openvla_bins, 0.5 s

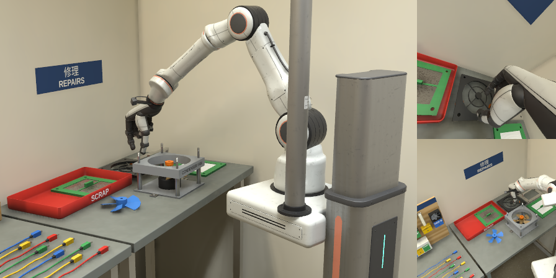R -266 30 2041, -3 97 25, -64 -21 74, 27, tips 21 32 176, 21 101 178, 9 61 105, -14 57 94, -30 56 84. Base. Camera 605, 0 -97 -23

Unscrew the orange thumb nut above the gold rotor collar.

160 111 88 126 196 143 50 128 128 128 128 128 128 128 128 128 128 128 128 128 128 128 128 128 128
